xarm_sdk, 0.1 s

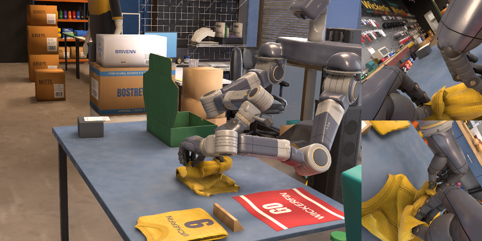R 456 90 894, 1 -22 -98, 100 5 0, 2, tips 15 40 124, 22 58 125, 5 57 126, -13 52 122, -28 53 109. L 573 83 891, -1 -51 -86, -19 85 -50, 0, tips 15 -37 125, 21 -52 126, 6 -53 127, -13 -47 122, -27 -49 109. Base. Camera 1233 1411 1385, -41 -88 -23, -91 41 3
right.set_servo_cartesian([456.3, 90.3, 893.5, -179.9, 12.8, 92.9])
right.set_gripper_position(17)
right.move_thumb(14.8, 40.4, 124.3)
right.move_index(21.9, 57.8, 125.0)
right.move_middle(4.8, 56.9, 125.6)
right.move_ring(-13.1, 52.1, 122.2)
right.move_little(-28.1, 53.1, 109.3)
left.set_servo_cartesian([573.1, 83.4, 890.6, -150.0, -5.9, -170.5])
left.set_gripper_position(2)
left.move_thumb(15.3, -37.5, 124.6)
left.move_index(21.2, -52.3, 126.2)
left.move_middle(6.2, -53.0, 126.7)
left.move_ring(-12.6, -47.1, 121.8)
left.move_little(-27.3, -49.1, 109.3)
base.move(0.0, 0.0, 0.0)

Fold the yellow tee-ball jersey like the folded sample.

right.set_servo_cartesian([454.5, 101.5, 880.0, -180.0, 13.3, 93.3])
right.set_gripper_position(0)
right.move_thumb(20.4, 77.8, 103.0)
right.move_index(20.1, 39.7, 116.9)
right.move_middle(5.0, 44.3, 120.0)
right.move_ring(-12.9, 52.3, 121.8)
right.move_little(-28.0, 53.1, 109.3)
left.set_servo_cartesian([574.7, 93.0, 878.7, -148.4, -5.7, -170.9])
left.set_gripper_position(0)
left.move_thumb(20.4, -76.4, 103.0)
left.move_index(18.2, -28.2, 114.1)
left.move_middle(4.8, -39.5, 118.9)
left.move_ring(-12.6, -47.8, 121.8)
left.move_little(-27.9, -49.2, 109.2)
